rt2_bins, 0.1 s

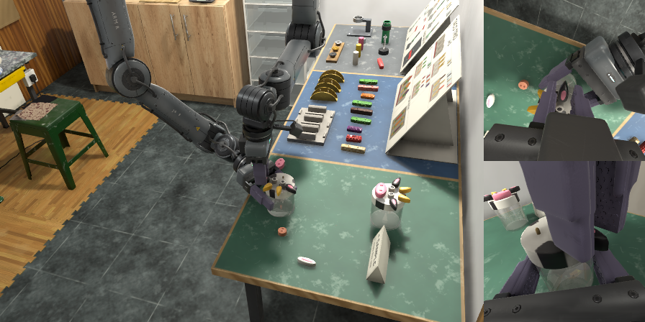R 360 79 42, 84 48 -24, 50 -87 0, 71. L 343 38 108, 0 0 -100, -93 36 0, 25. Base. Camera 1169 -88 806, -79 8 -61, 17 98 -9

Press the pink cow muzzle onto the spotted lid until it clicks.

0 128 128 128 128 128 128 76 125 129 135 128 128 127 174 128 128 128
